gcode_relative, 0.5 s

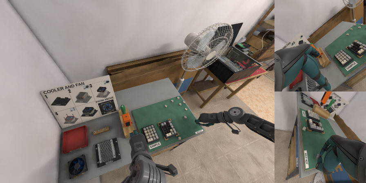R 387 -505 51, 1 0 -100, 52 85 0, 4, tips 17 33 107, 18 59 108, 7 44 63, -10 42 56. L 314 -53 248, 0 0 -100, -100 0 0, 96, tips 15 12 123, 21 -106 124, 4 -106 125, -13 -107 122. Base. Camera 231 -17 799, 57 -14 -81, -23 -97 0

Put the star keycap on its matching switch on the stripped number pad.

T1 G91 G1 X20.4 Y62.2 Z-0.9 A-0.5 B0.3 C34.3 S0.0
